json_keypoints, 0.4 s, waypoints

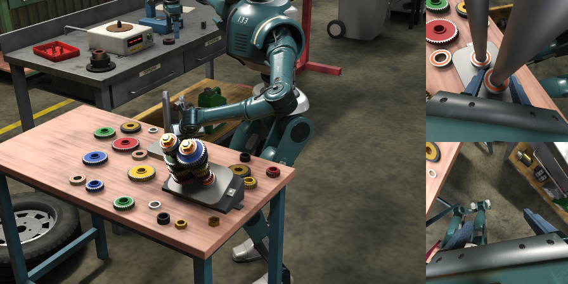R 279 -348 302, -1 0 -100, 0 -100 0, 110. L 395 190 73, -5 -72 -69, -100 7 0, 54. Base. Camera 839 1906 985, -27 -84 -46, -95 32 -2
{"right": {"points": [280.2, -348.1, 421.6, 279.3, -283.2, 301.6, 279.3, -413.2, 301.6]}, "left": {"points": [400.4, 277.0, 155.9, 357.8, 192.8, 73.2, 431.2, 187.9, 73.1]}, "base": [0.0, 0.0, 0.000]}

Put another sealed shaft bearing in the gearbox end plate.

{"right": {"points": [280.2, -348.0, 421.6, 279.2, -283.0, 301.5, 279.3, -413.0, 301.6]}, "left": {"points": [400.4, 277.0, 137.8, 362.4, 192.7, 54.9, 426.2, 188.4, 54.6]}, "base": [0.1, -0.1, 0.000]}
